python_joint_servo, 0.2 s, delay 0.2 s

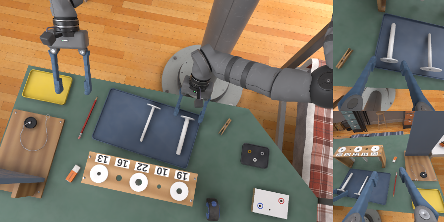R joints -51 62 44 134 67 -54 -144, 444 -451 258, 76 9 -64, 13 -99 2, 66. L joints 79 -5 -125 102 67 -87 -33, 411 -98 35, 48 -5 -88, -11 -99 0, 76. Camera 647 -154 979, -24 -3 -97, -16 99 1
right.servo_j([-0.896, 1.086, 0.762, 2.346, 1.172, -0.947, -2.520])
right.gripper.move(0.066)
left.servo_j([1.374, -0.091, -2.181, 1.783, 1.163, -1.516, -0.582])
left.gripper.move(0.076)

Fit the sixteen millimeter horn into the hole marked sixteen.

left.servo_j([1.376, -0.091, -2.180, 1.785, 1.165, -1.517, -0.581])
left.gripper.move(0.043)
